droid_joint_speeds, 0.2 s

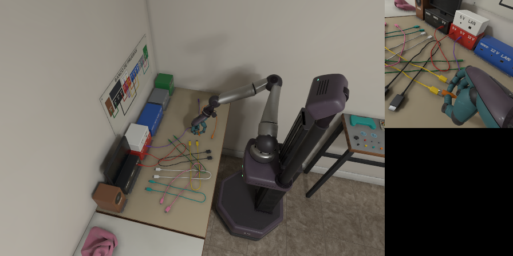R joints 88 61 81 114 -34 38 -14, 453 -72 50, -15 35 -93, 93 37 -1, 0, tips 18 35 106, 19 55 108, 6 44 64, -10 43 57, -21 42 52. Torso joints 587. Base. Camera 287 805 1220, 14 -61 -78, -97 -23 0

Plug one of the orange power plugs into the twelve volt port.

[-0.17, -0.59, -0.14, 0.10, 0.14, -0.53, 0.76, 0.99, 0.000, 0.000, 0.000, 0.000, 0.000, 0.000, 0.000, 0.000, 0.000, 0.000, 0.000, 0.000, 0.000, 0.000, 0.000, 0.000, 0.000, 0.000, 0.00]
